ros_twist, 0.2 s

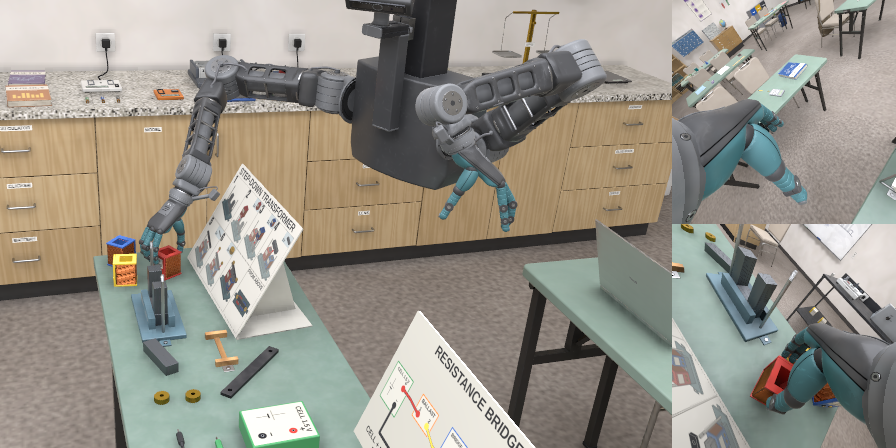R 543 -317 63, -1 0 -100, 100 9 -1, 68, tips 15 6 125, 21 88 125, 4 88 125, -12 89 122. L 408 497 433, 14 1 -99, 65 -76 8, 96, tips 15 12 123, 21 -106 124, 4 -106 125, -13 -107 122. Base. Camera 1577 1242 1024, -66 -62 -42, -71 70 8

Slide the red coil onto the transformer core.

right_twist: {linear: {x: 0.000, y: 0.001, z: -0.024}, angular: {x: 0.00, y: 0.00, z: 0.00}}
right_gripper: {position: 0.068}
right_thumb: {thumb_x: 0.000, thumb_y: 0.000, thumb_z: 0.000}
right_index: {index_x: 0.000, index_y: 0.000, index_z: 0.000}
right_middle: {middle_x: 0.000, middle_y: 0.000, middle_z: 0.000}
right_ring: {ring_x: 0.000, ring_y: 0.000, ring_z: 0.000}
left_twist: {linear: {x: 0.000, y: 0.000, z: 0.000}, angular: {x: 0.00, y: 0.00, z: 0.00}}
left_gripper: {position: 0.096}
left_thumb: {thumb_x: 0.000, thumb_y: 0.000, thumb_z: 0.000}
left_index: {index_x: 0.000, index_y: 0.000, index_z: 0.000}
left_middle: {middle_x: 0.000, middle_y: 0.000, middle_z: 0.000}
left_ring: {ring_x: 0.000, ring_y: 0.000, ring_z: 0.000}
cmd_vel: {linear: {x: 0.000, y: 0.000}, angular: {z: 0.00}}
